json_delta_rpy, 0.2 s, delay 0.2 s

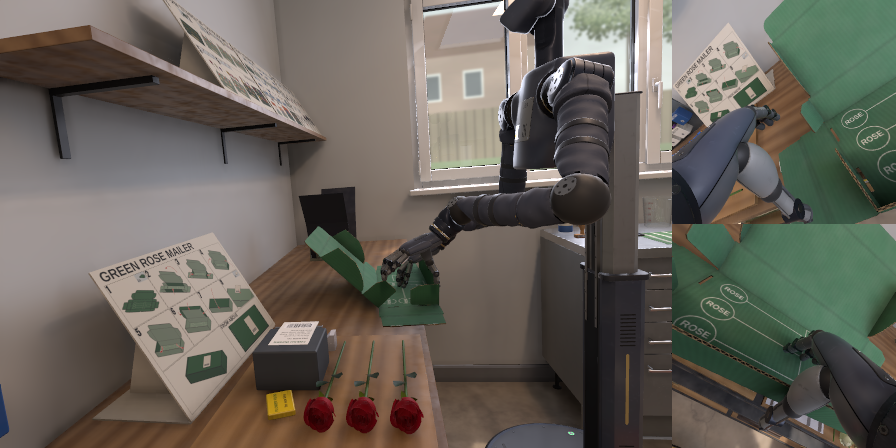R 428 -74 12, 4 9 -100, 100 2 4, 96, tips 15 -8 124, 21 101 126, 5 115 123, -12 103 121, -28 99 105. L 466 175 100, 16 1 -99, -98 -6 -16, 96, tips 15 22 117, 21 -116 118, 4 -116 120, -13 -116 116, -28 -111 98. Base. Camera 498 1214 393, 15 -98 -13, -99 -14 -8

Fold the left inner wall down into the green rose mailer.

{"right": {"grip": 0.90}, "left": {"position": {"x": -11.1, "y": 5.3, "z": -1.9}, "rotation": {"roll": 0.1, "pitch": -8.6, "yaw": 0.1}}}
